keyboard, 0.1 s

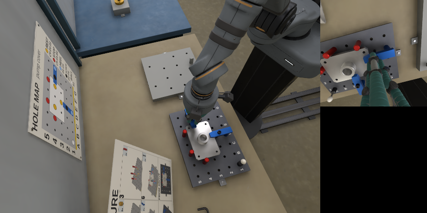R 99 663 298, -1 100 0, -68 0 73, 16. Base. Camera 1606, -4 88 47, 100 4 0

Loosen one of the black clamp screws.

> d1 w1 q12 x16
